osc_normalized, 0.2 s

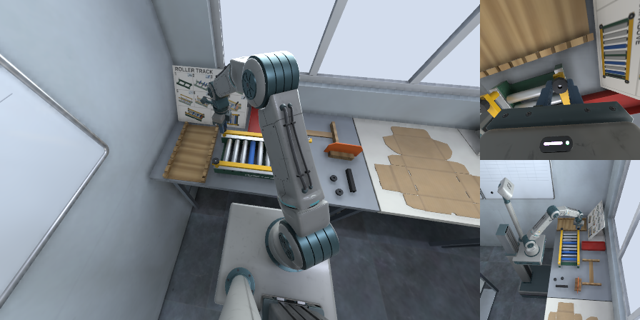R 544 323 112, 0 0 -100, 98 -21 0, 29. Base. Camera -9 160 730, 52 7 -85, 14 -99 0

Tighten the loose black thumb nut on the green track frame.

[0.001, 0.001, -0.002, 0.001, 0.000, -0.635, 1.00, 0.000, 0.000, 0.000]
